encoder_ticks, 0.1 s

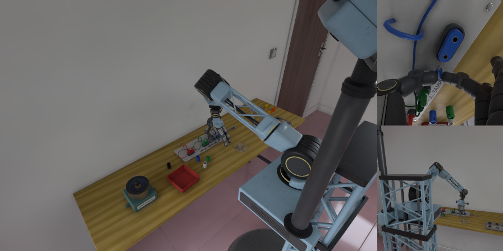R joints -12 67 -42 90 55 61 106, 713 -153 25, -17 17 -97, -93 -36 10, 5, tips 0 -16 157, 30 102 173, 0 12 160, -30 100 174. Torso joints 586. Base. Camera -171 717 1051, 65 -48 -59, -62 -79 -5
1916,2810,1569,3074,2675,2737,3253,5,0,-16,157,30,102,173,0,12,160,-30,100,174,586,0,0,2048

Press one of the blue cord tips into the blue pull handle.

1920,2813,1564,3082,2736,2746,3389,0,0,-14,156,30,99,174,0,7,157,-30,100,174,586,0,0,2048
